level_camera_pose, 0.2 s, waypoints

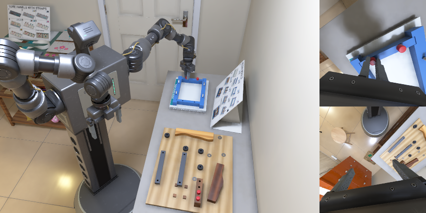R -216 787 747, 0 100 0, 70 0 71, 110. L 184 1216 1653, 0 100 0, 63 0 -78, 16. Base. Camera 1282, -1 67 74, 100 1 0
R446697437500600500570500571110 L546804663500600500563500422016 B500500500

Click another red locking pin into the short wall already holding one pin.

L546804663500600500563500422027
